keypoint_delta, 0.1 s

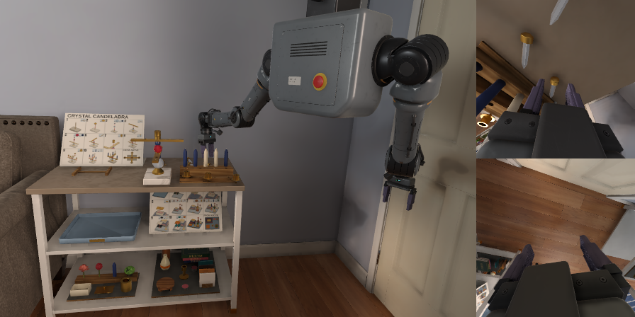R 714 486 1272, 0 100 0, 59 0 -81, 94. L -151 419 1713, 8 100 -6, 64 0 77, 44. Base. Camera 1225, 1 24 97, 100 -5 0

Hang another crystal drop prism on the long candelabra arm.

R500500500 L501516499 B500500500
